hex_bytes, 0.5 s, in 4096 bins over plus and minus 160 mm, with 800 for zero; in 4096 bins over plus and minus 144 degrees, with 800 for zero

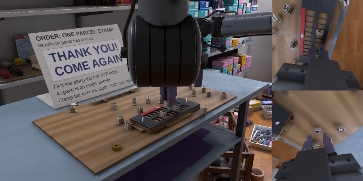R 225 312 927, 0 100 0, -5 0 100, 32. L 92 300 721, 5 99 11, 67 5 -74, 15. Base. Camera 1177, -1 34 94, 100 3 0

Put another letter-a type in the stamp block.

8018008CE80080081DA867E88018837FE8007FBFF8800800800
